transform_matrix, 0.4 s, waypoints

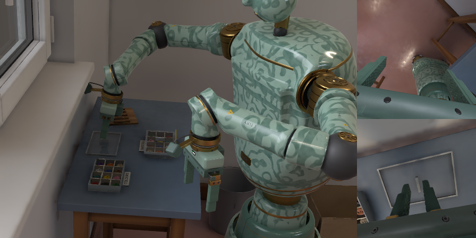R 500 -337 46, 15 -7 -99, -41 -91 0, 24. L 455 280 190, -1 0 -100, 0 -100 0, 110. Base. Camera 963 1216 868, -39 -82 -42, -92 39 7
right matrix: 0.900 -0.411 0.145 0.500 -0.406 -0.911 -0.066 -0.337 0.160 0.000 -0.987 0.046; gripper: 0.024
left matrix: 1.000 -0.002 -0.007 0.455 -0.002 -1.000 -0.004 0.280 -0.007 0.004 -1.000 0.190; gripper: 0.110
base: 0.000 0.000 0.000

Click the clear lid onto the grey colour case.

right matrix: 0.901 -0.406 0.154 0.498 -0.402 -0.914 -0.059 -0.340 0.164 -0.008 -0.986 0.039
